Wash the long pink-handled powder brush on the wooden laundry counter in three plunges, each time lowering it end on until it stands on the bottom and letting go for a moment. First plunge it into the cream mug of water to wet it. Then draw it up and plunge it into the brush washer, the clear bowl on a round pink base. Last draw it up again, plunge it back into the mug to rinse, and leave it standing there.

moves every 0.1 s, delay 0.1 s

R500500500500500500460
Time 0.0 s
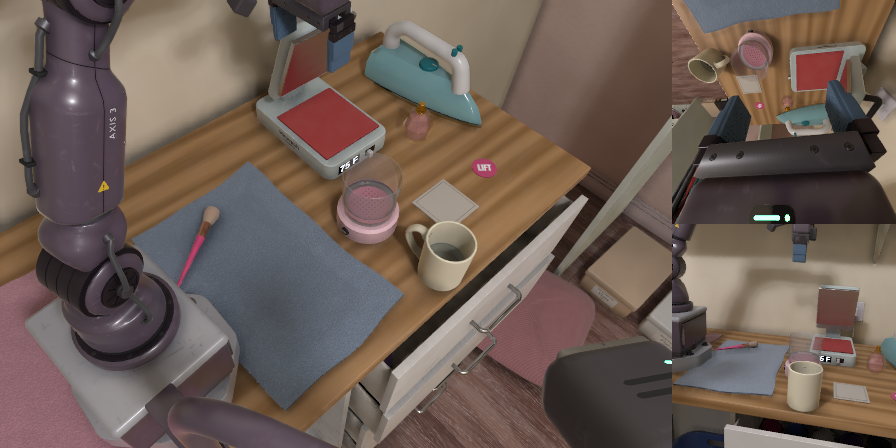C554 R497610404500600500426500568094e456549342

R498503500500499500460
R496508499499499501460
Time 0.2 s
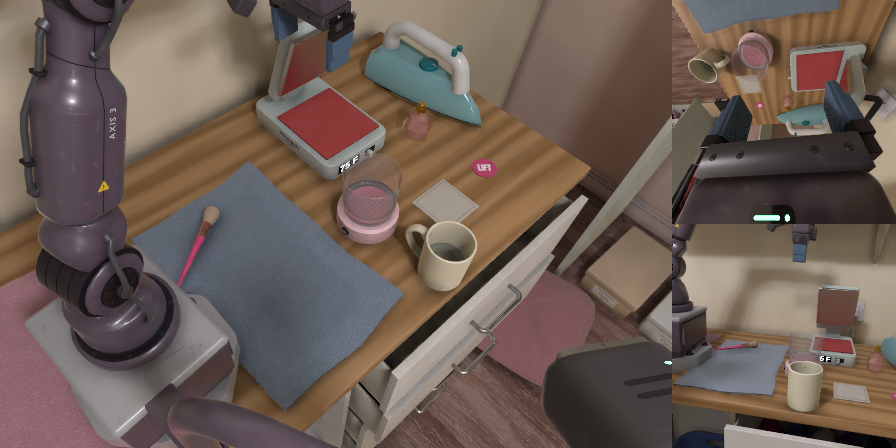C554 R497610404500600500426500568079e456549342

R491518497498497502475
R486529496496495503500
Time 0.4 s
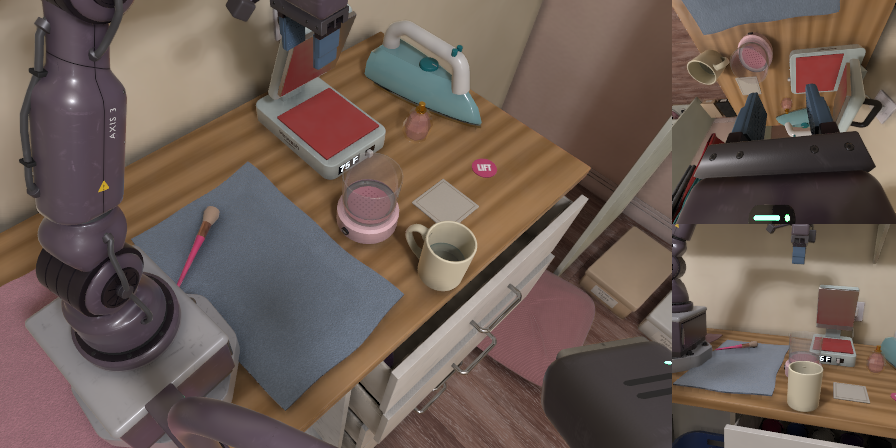C554 R495612403499600499426500567043e456549342

R481538494495494504500
R477545493494493505500
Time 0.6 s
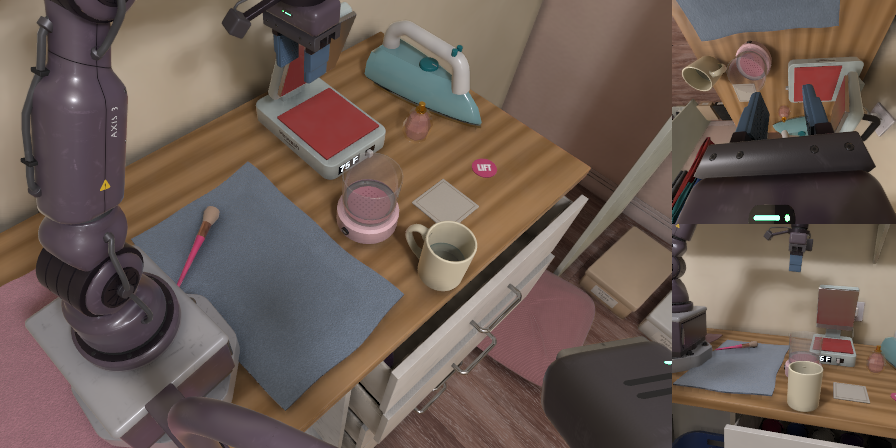C554 R491622402496600495422500563044e456550343

R475547492494492505500
R474548491494491505500
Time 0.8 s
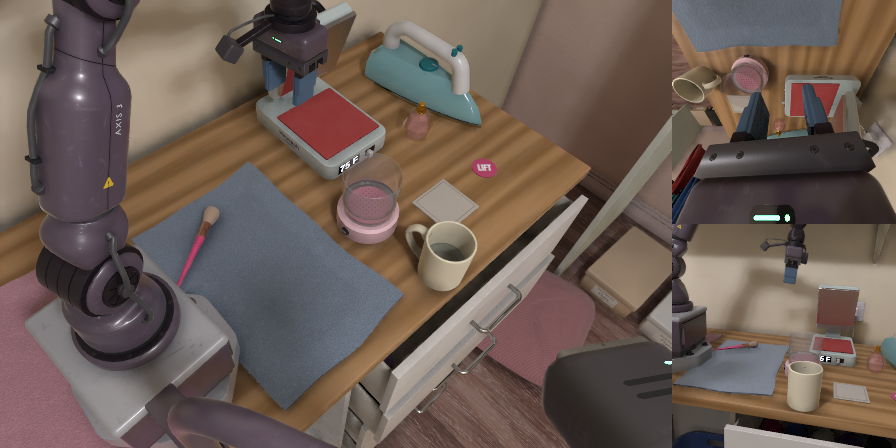C554 R487630401493599491419500559044e456550344

R474547490493491505500
R473546490493492504500
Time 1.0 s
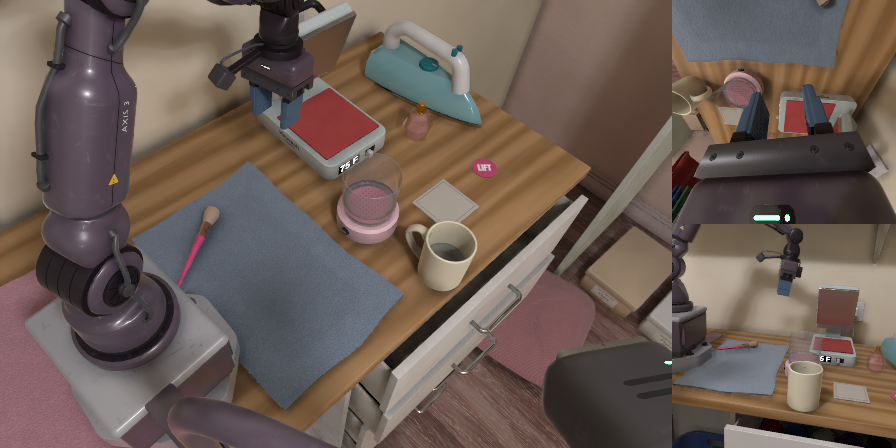C554 R480643398490598484415500552044e458553350

R472545489493492504500
R472545488493492504500
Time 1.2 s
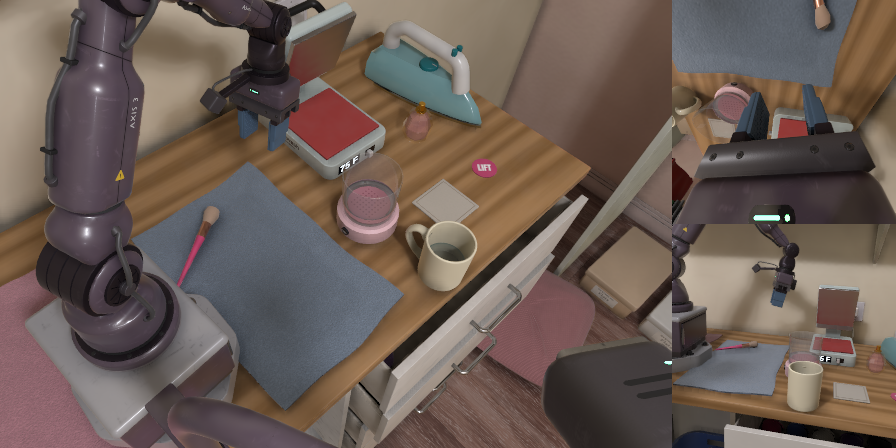C554 R475651396489597479412500548044e458554352

R471544487493492504500
R470542486493492503500
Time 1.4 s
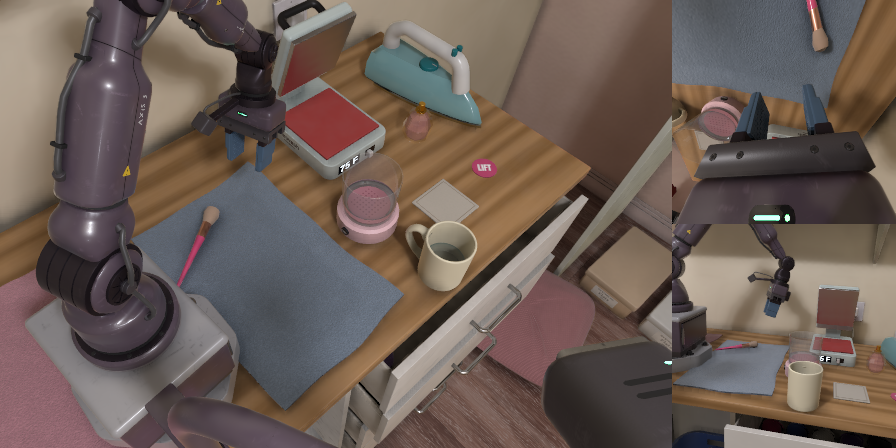C554 R469660393488596473410500543044e459557357

R469541485493492503500
R467540483493492503500
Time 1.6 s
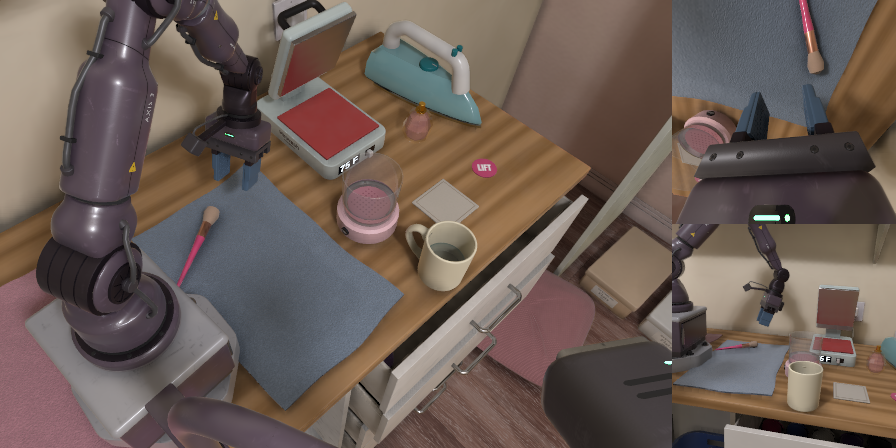C554 R462670390487594467407500537044e459561363

R468536483493492503500
R471530484494493502500
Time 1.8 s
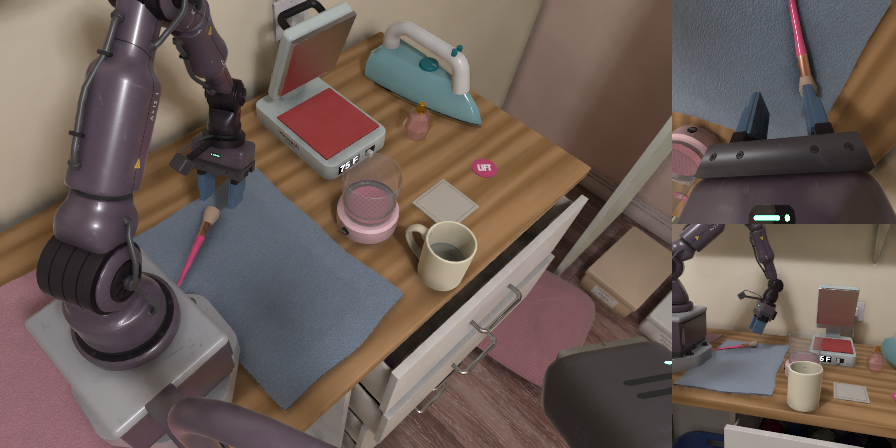C554 R455678386488591461405500531044e458566369

R478521487495495501500
R485513491497497501500
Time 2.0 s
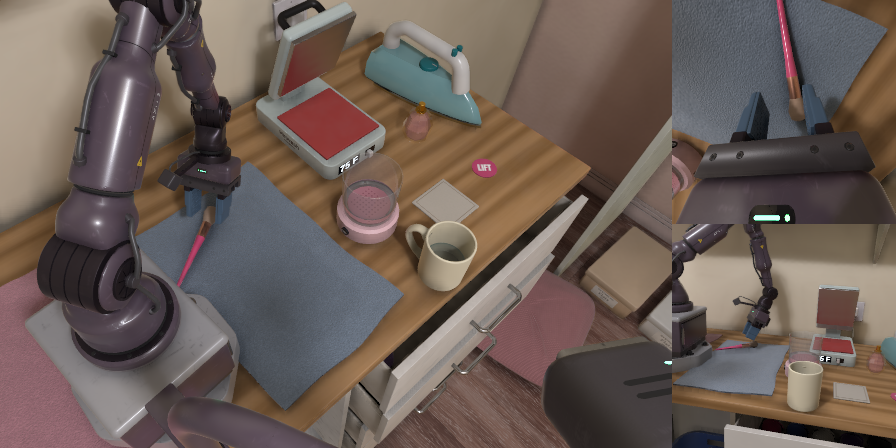C554 R449684382489589457404500526044e456571373

R492506496
R497502498
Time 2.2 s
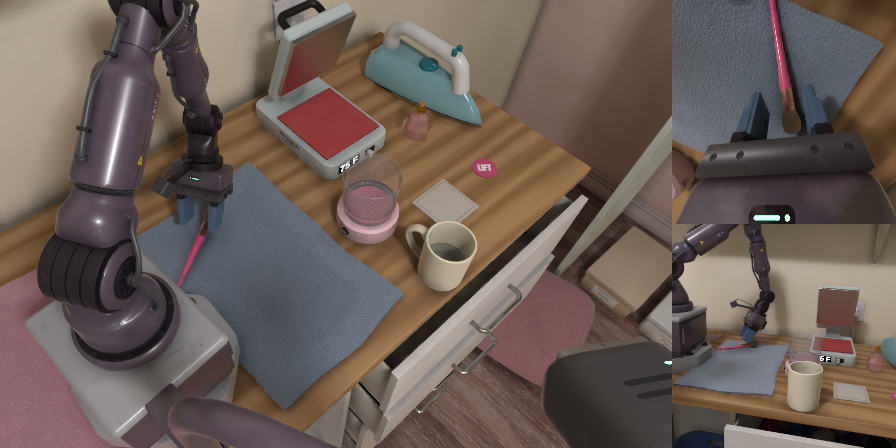C554 R447687381489589455403500525044e455573376

hold
hold
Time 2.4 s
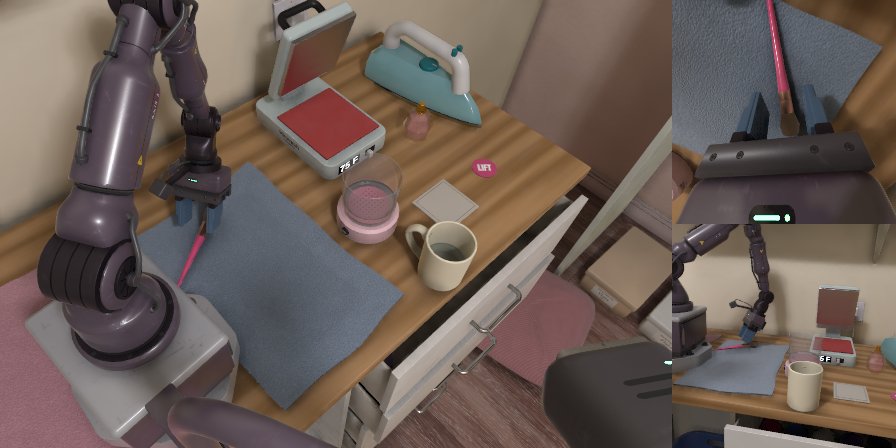C554 R446687381489589455403500525044e455573376

R500500501500500500492
R500503499
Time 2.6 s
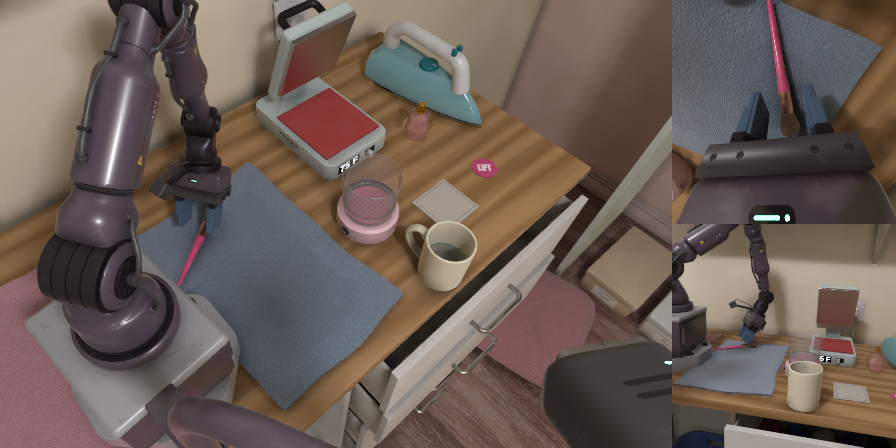C554 R446687381489589455403500525043e455573376

R500507497
R499511495
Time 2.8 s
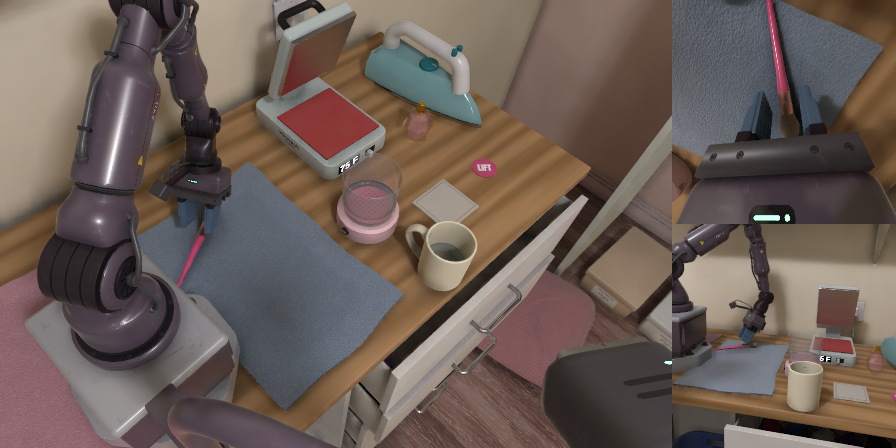C554 R446688380489589455403500525036e455574376

R499513494
R499511495
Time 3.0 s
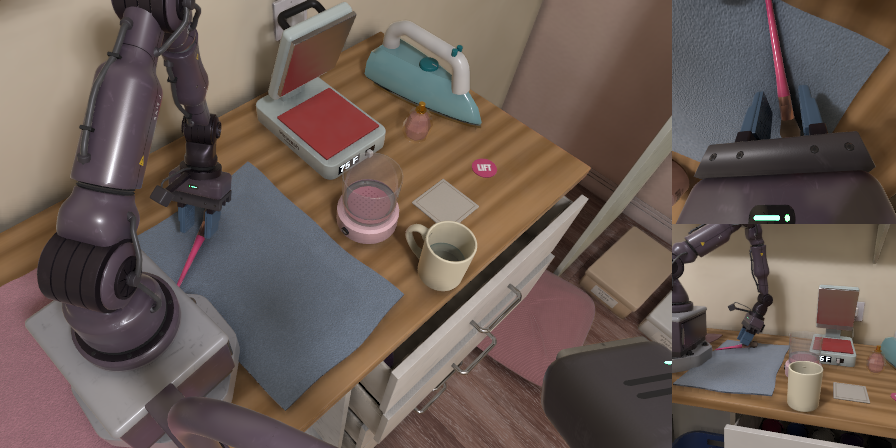C554 R446690379489588455403500525036e455575378

R500507496
R500504498
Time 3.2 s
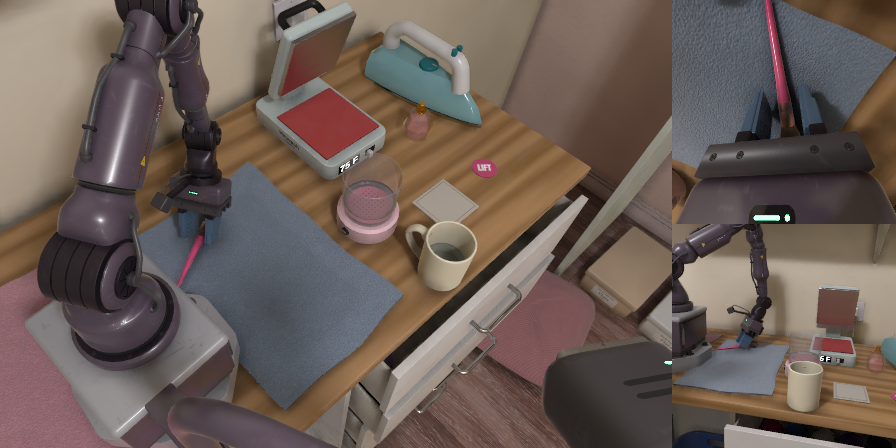C554 R446693378489589455403500525036e455577379

hold
hold
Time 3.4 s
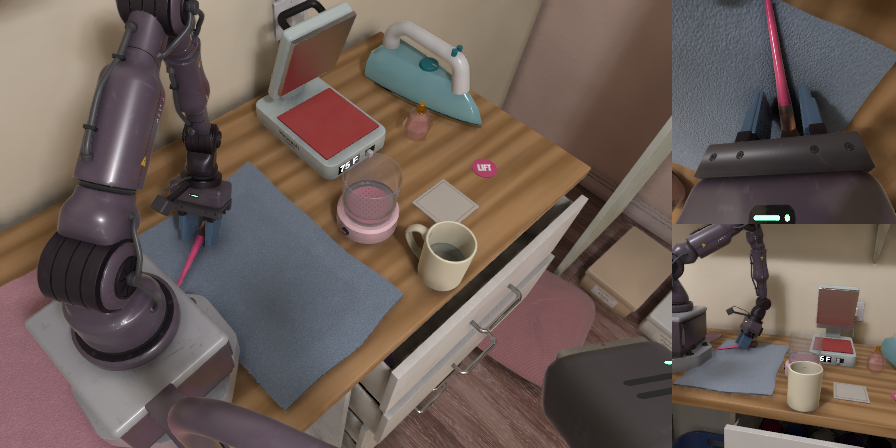C554 R446693378489589455403500525036e455578379

R500499500500500500464
hold
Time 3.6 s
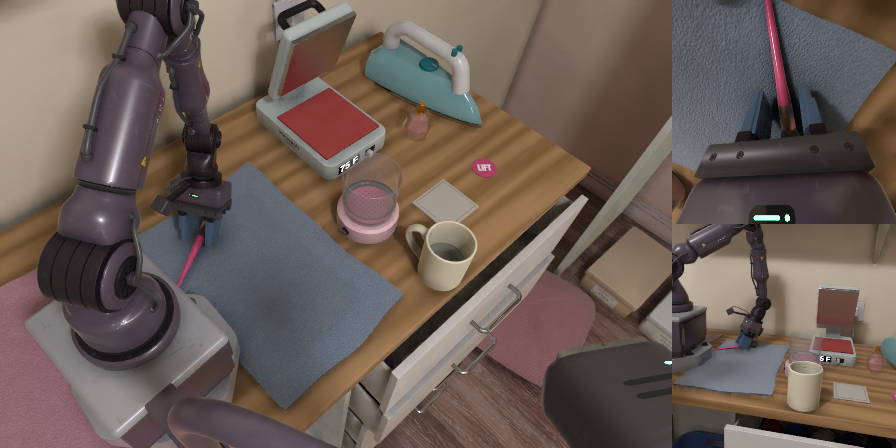C554 R446693378489589455403500525027e455578379

R500500500
hold
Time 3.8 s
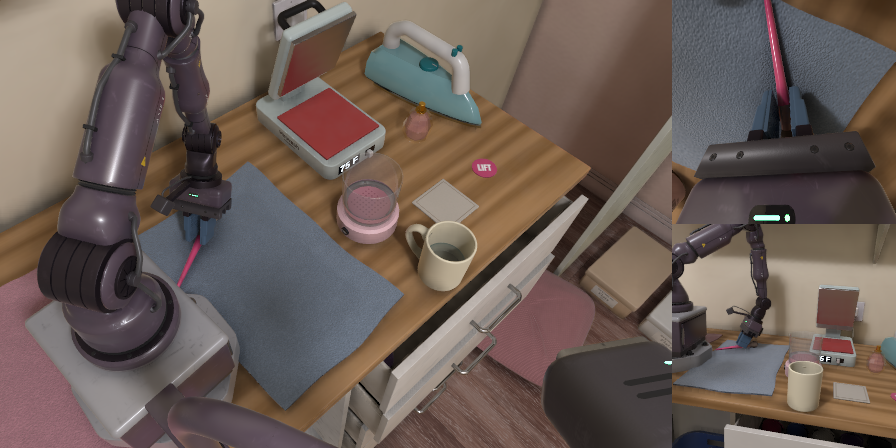C554 R446693378489589455403500525016e455578379

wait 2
R501496501
R503492504500499500500
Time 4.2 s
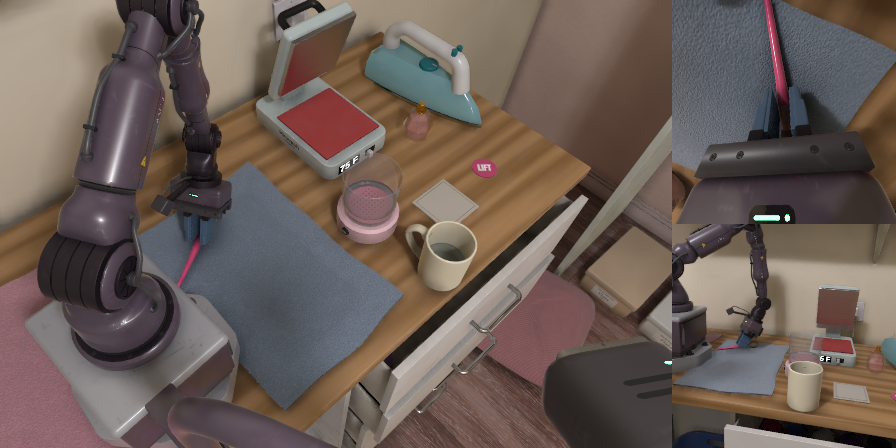C554 R446693378489589455403500525016e455578379

R508488510500496500500
R514486516500492500500
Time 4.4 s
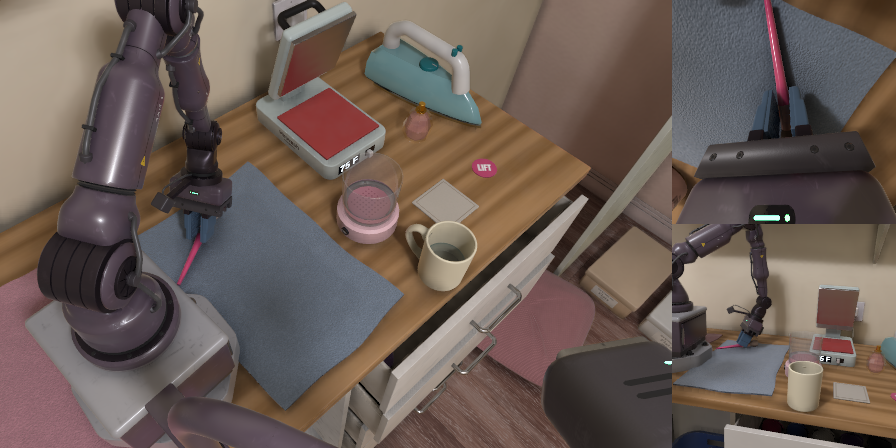C554 R446691378489589455403500524016e455577378

R522489525500486500500
R528494532500480500500
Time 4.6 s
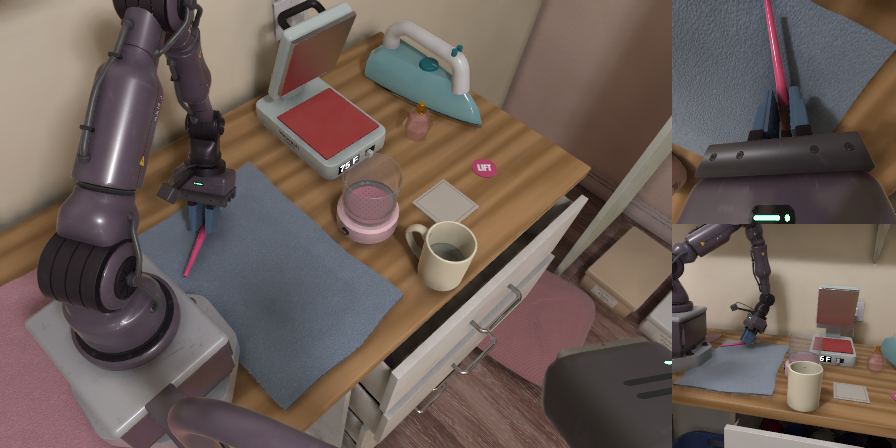C554 R450688383493589454401500516016e456575377

R531499534499479500500
R530503533500482500500
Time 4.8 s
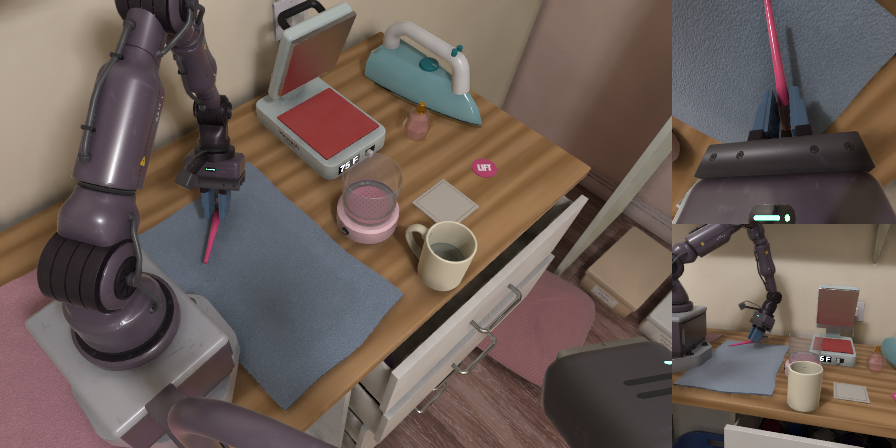C554 R455687389498588453400500504016e456577378

R523510526500488500500
R515514518500493500500
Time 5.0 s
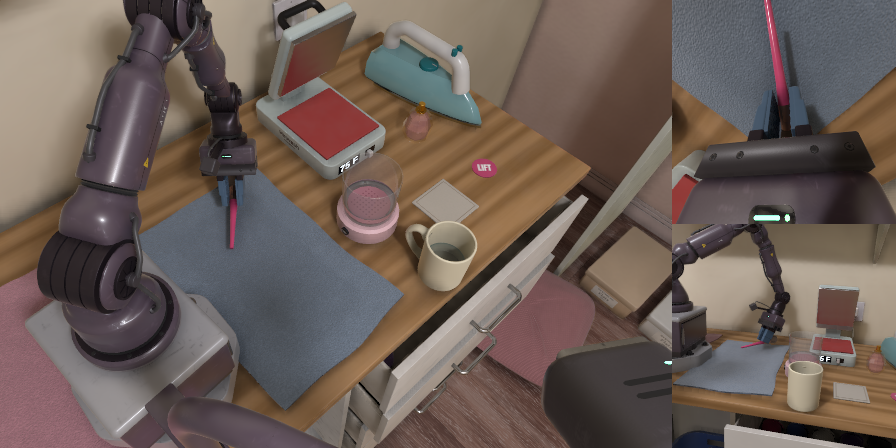C554 R462687396504588453400500490016e457580380

R508514510
R504510505
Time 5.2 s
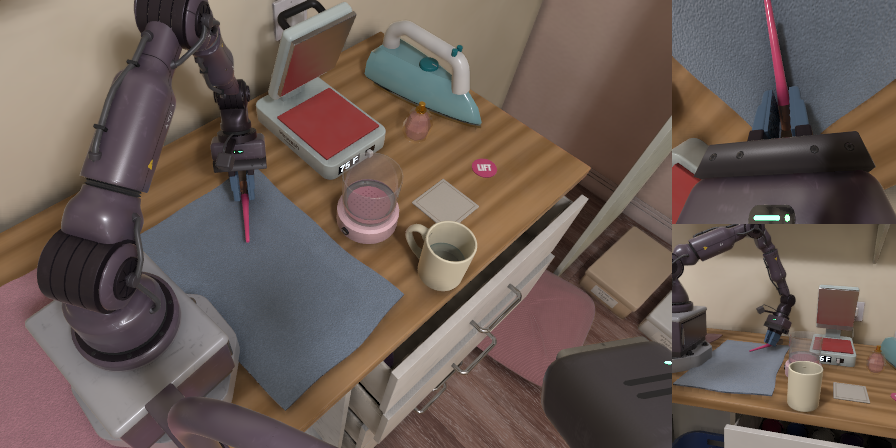C554 R465690400507588453401500485016e458585382

R501506502
hold
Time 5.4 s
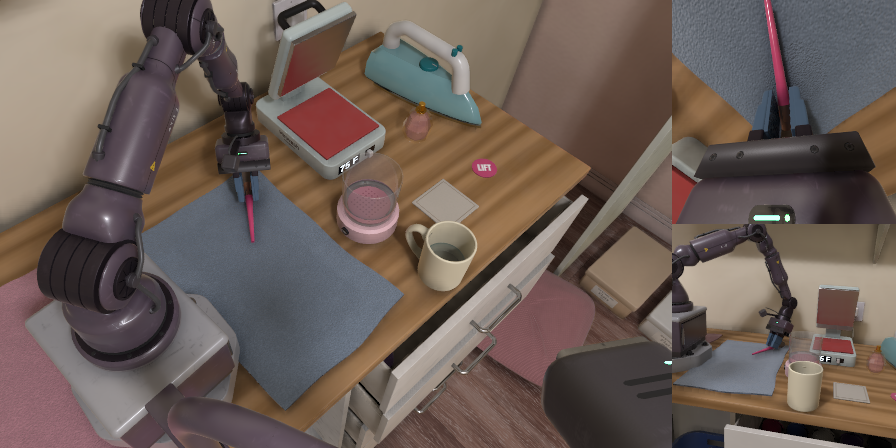C554 R466693402507588453401500484016e459587383

hold
hold
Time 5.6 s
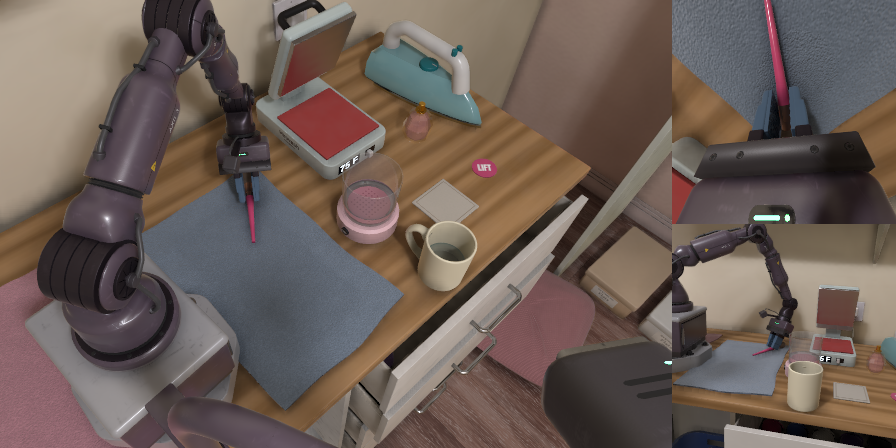C554 R466693402507588454401500484016e459587384

R499500500500500500528
hold
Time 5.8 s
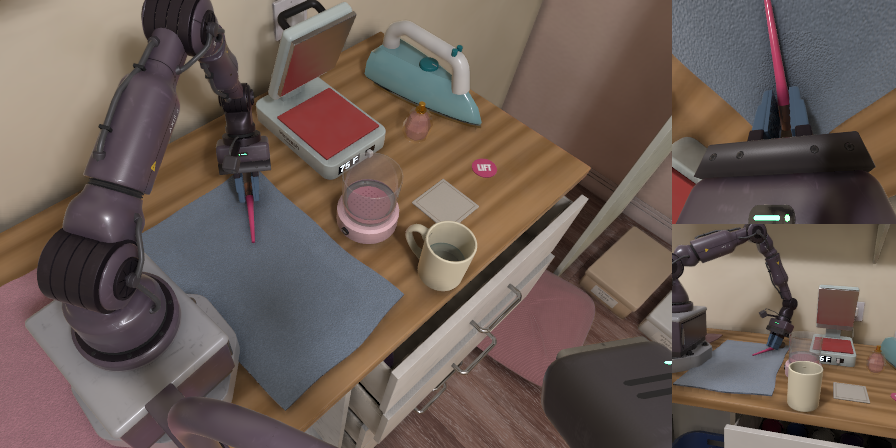C554 R466693402507588454401500484017e459587384

R500500500
hold
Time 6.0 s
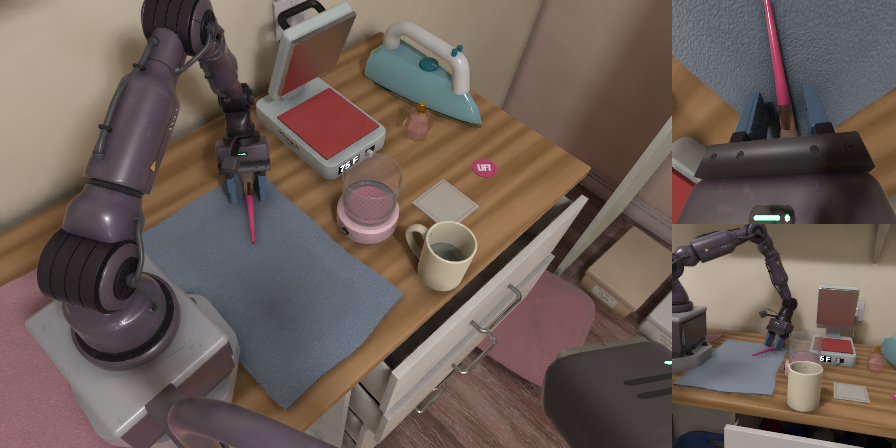C554 R466693402507588454401500484044e458587384

R501498498501500500500
R501495495502500500500
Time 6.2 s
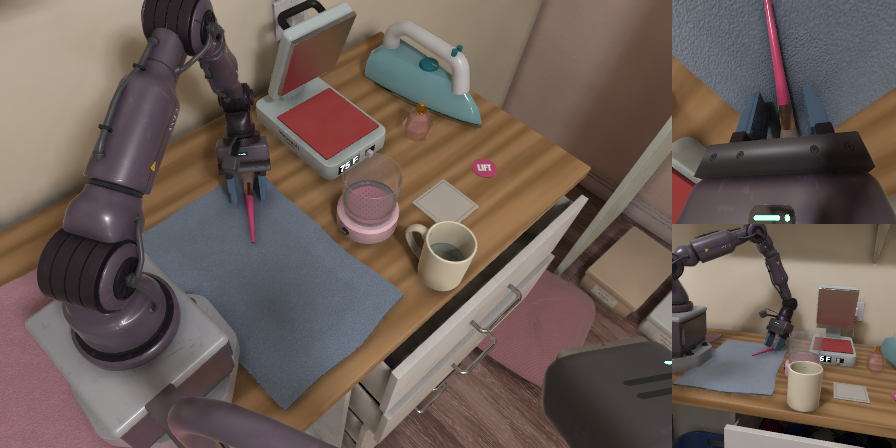C554 R466693402507588454401500484044e459587384

R501493494506500501500
R501492493512500502500
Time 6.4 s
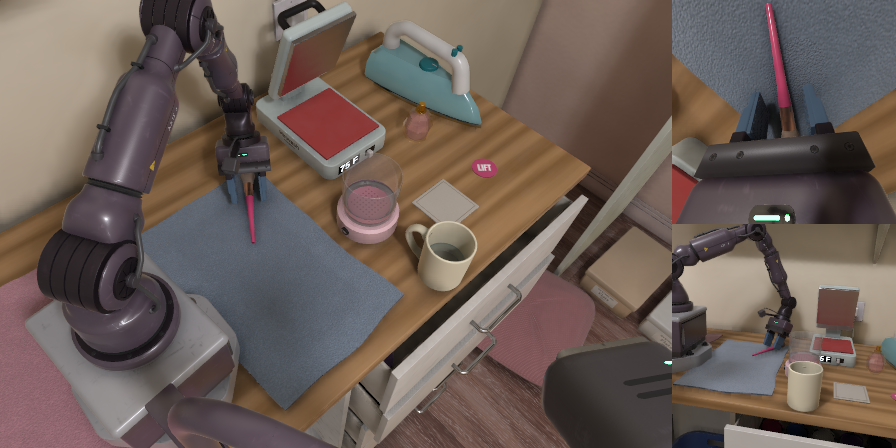C554 R466692401507589456401500484044e459585383

R501493492518500502500
R501494490523500503500
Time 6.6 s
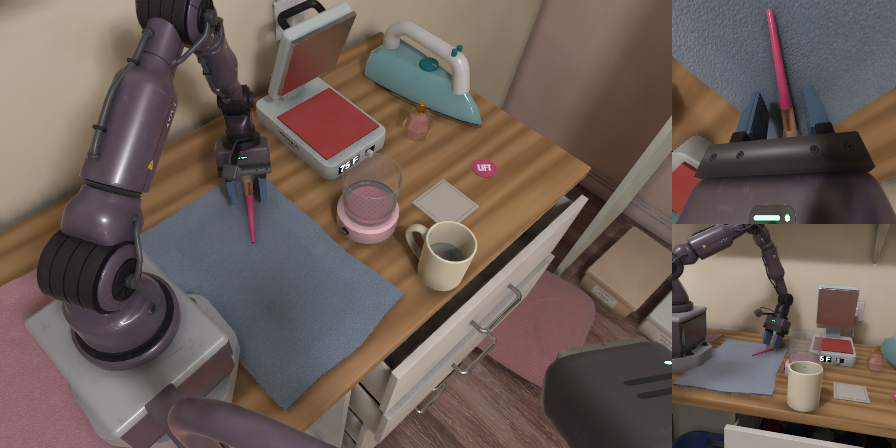C554 R467690399506594466401500484044e460581380

R502494489526500504500
R502495488527500504500
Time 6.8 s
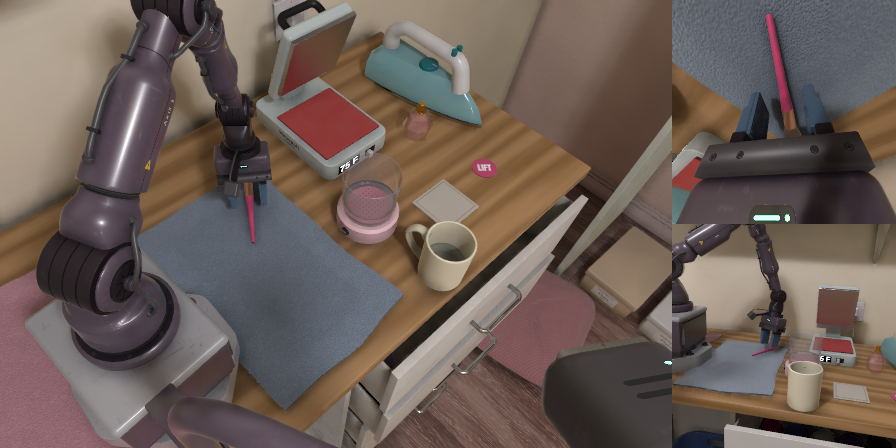C554 R467689397503599483401500484044e461574375

R502496488527500504500
R502497487526500504500
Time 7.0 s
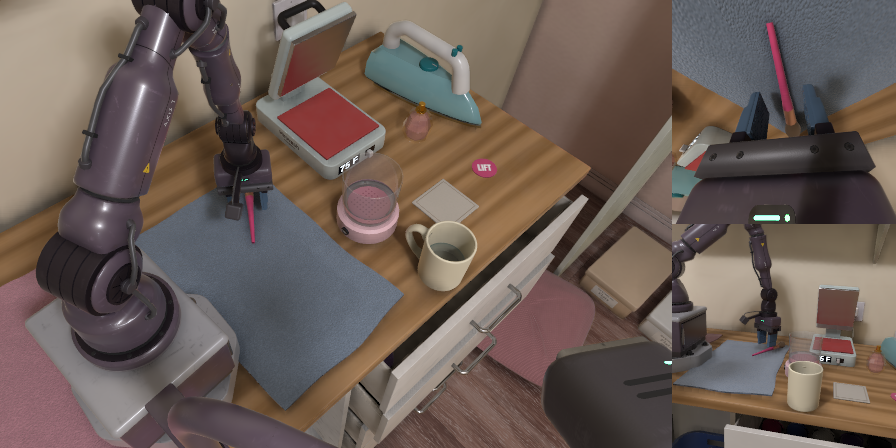C554 R467688394500600504401500484044e464569369

R502497488524500504500
R501498491521500503500
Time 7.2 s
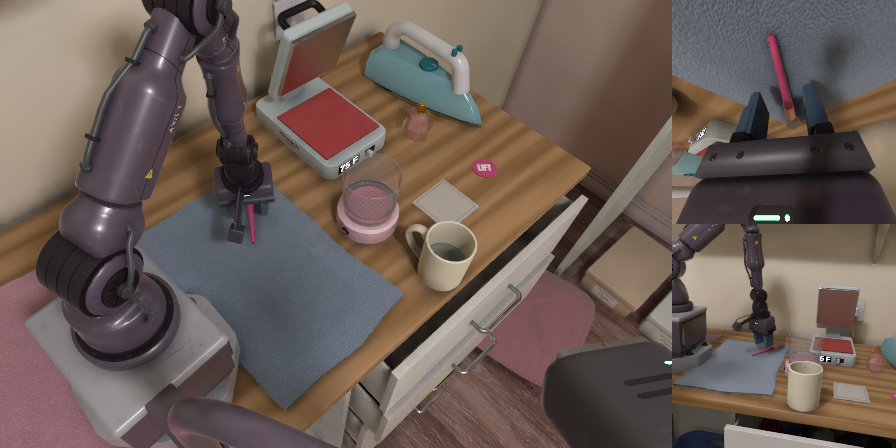C554 R468687391496597522401500484044e468567365

R501498494516500502500
R500499496511500502500
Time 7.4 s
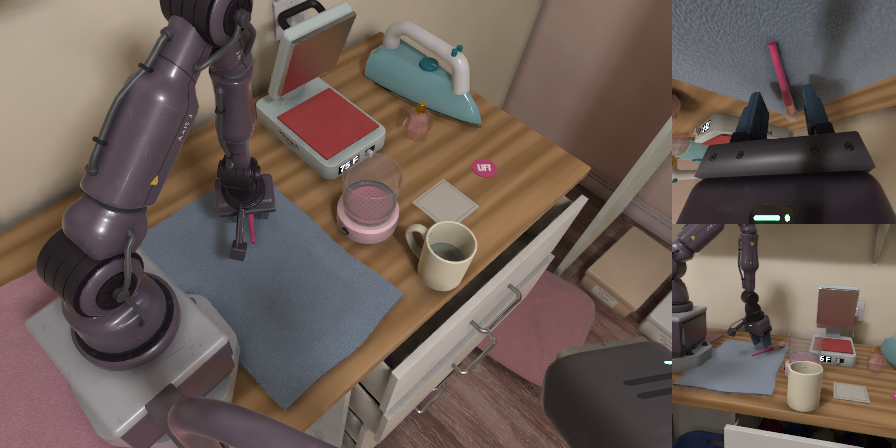C554 R468687389494592539401500484044e475568361

R500499497506500501500
hold
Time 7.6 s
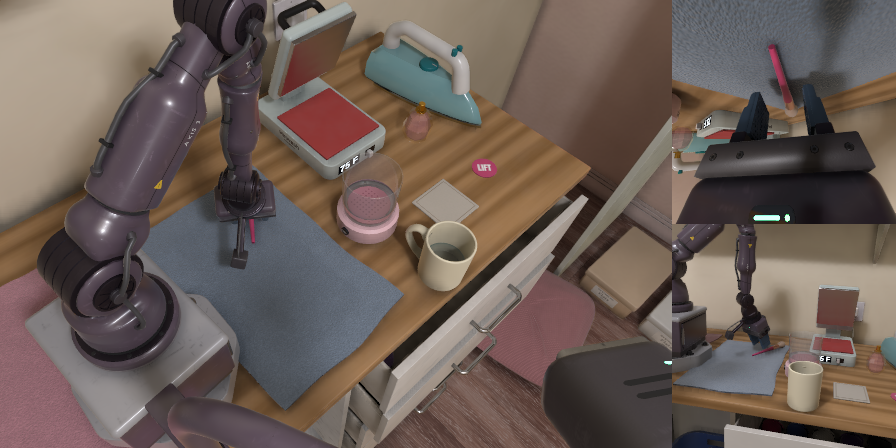C554 R468687388493590543401500484044e477568360

hold
hold
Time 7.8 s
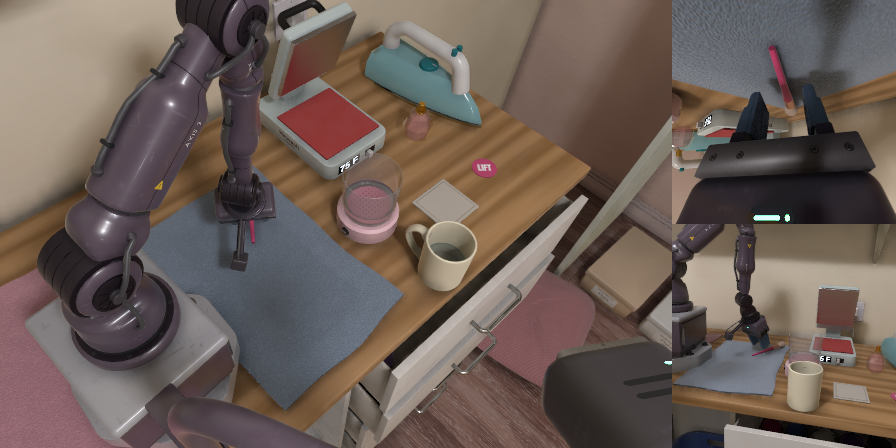C554 R468686388493590544401500484044e477568360

R500505501500500500486
R500509501
R501513501
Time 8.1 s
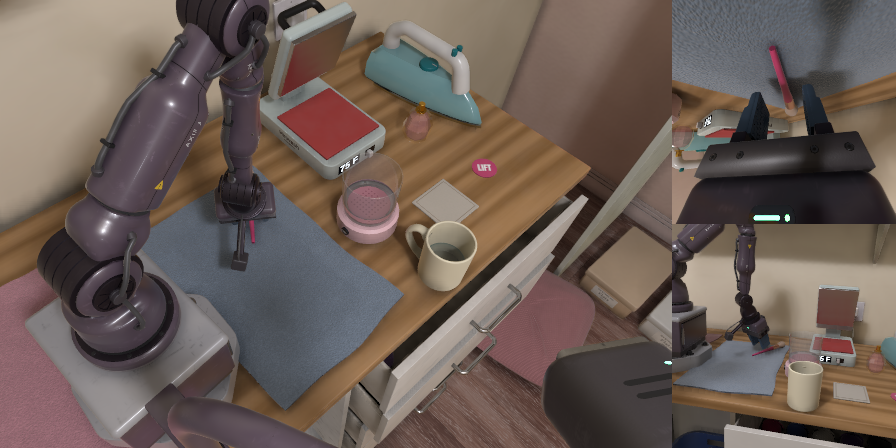C554 R468688388493590544401500484030e478570361

R501515501500500500494
R500513501
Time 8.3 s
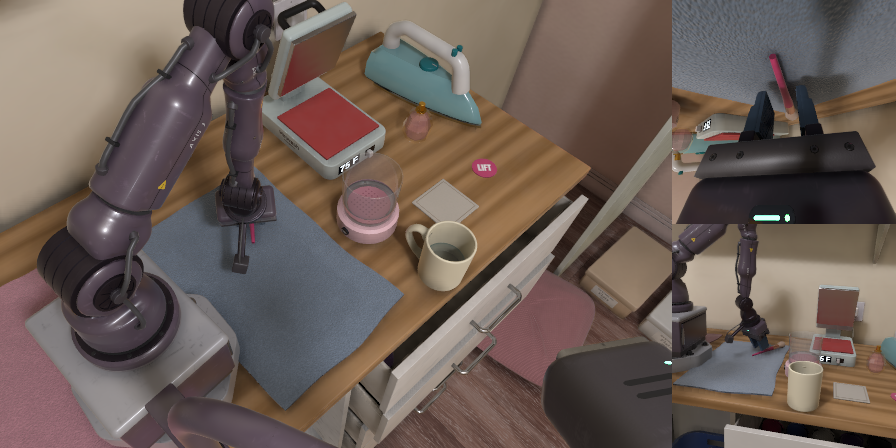C554 R468690388493590544401500484030e479572362

R500509500
hold
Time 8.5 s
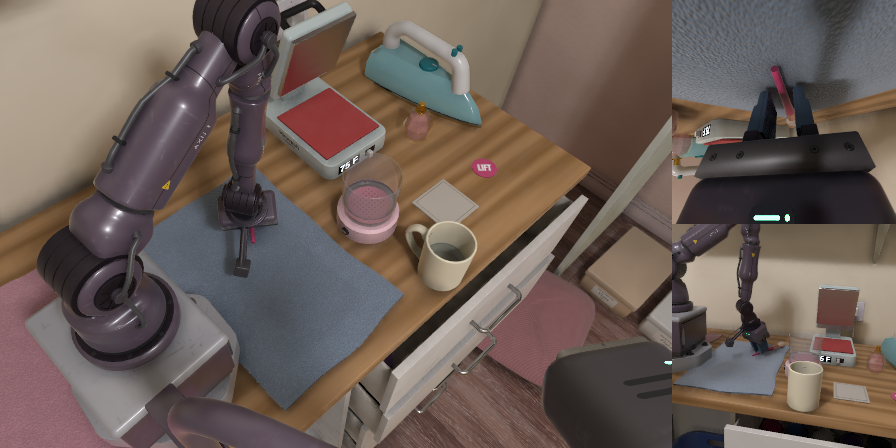C554 R468693388493590544401500484024e480575365

hold
R500500500500500500490
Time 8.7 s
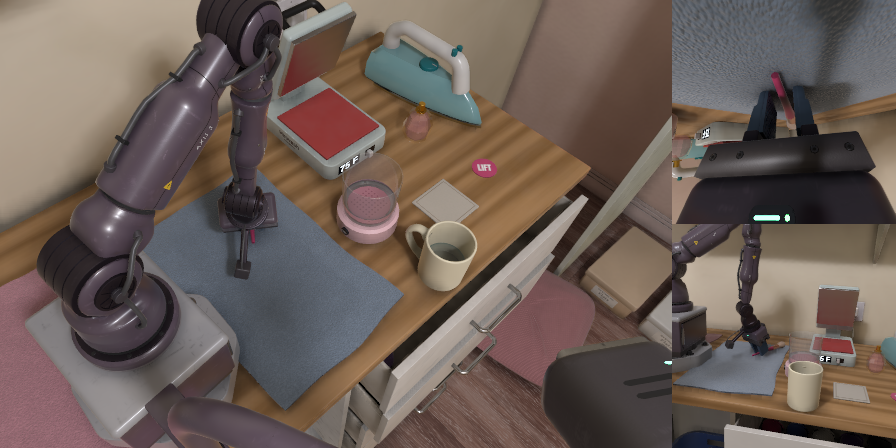C554 R468694389493590544401500484024e480576365

R500500500500500500490
R500500500500500500493
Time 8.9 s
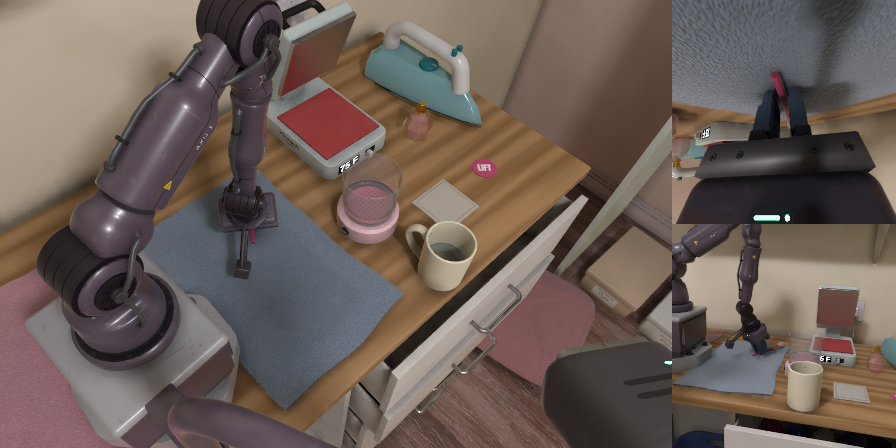C554 R468694389493590544401500484014e480576365

R500500500500500500493
R500500500500500500495
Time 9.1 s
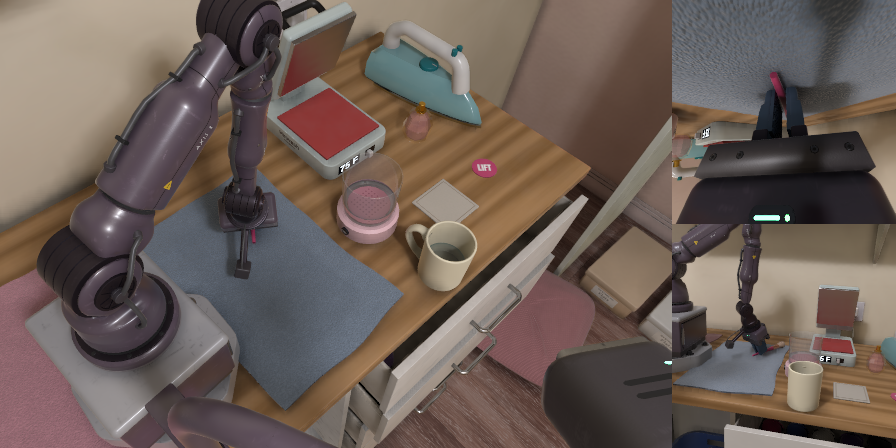C554 R468694389493590544401500484010e480576365

R500500500500500500495
R500500500500500500495
